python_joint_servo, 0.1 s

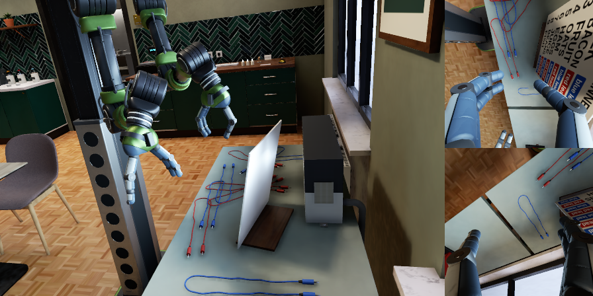R joints 46 -3 121 -34 -95 -115, 319 -539 324, 14 -6 -99, 46 89 2, 126, tips 0 -75 146, 12 74 147, -12 74 147. L joints -58 32 80 -23 -86 -139, 427 -268 357, -11 2 -99, 97 -23 -11, 50, tips 0 34 145, 12 -33 147, -12 -33 147. Torso joints 835. Base. Camera 656 -1209 679, -21 91 -36, 98 18 -11
right.servo_j([0.805, -0.059, 2.117, -0.594, -1.652, -2.008])
right.gripper.move(0.126)
right.move_thumb(0.000, -0.075, 0.146)
right.move_index(0.012, 0.074, 0.147)
right.move_middle(-0.012, 0.074, 0.147)
left.servo_j([-1.017, 0.556, 1.390, -0.406, -1.507, -2.424])
left.gripper.move(0.050)
left.move_thumb(0.000, 0.034, 0.145)
left.move_index(0.012, -0.033, 0.147)
left.move_middle(-0.012, -0.033, 0.147)
torso.move(0.835)
base.move(0.000, 0.000, 0.000)

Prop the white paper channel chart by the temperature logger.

right.servo_j([0.812, -0.061, 2.120, -0.589, -1.649, -2.012])
left.servo_j([-1.022, 0.555, 1.394, -0.410, -1.510, -2.421])
left.move_thumb(0.000, 0.034, 0.146)
base.move(0.021, 0.010, -0.013)
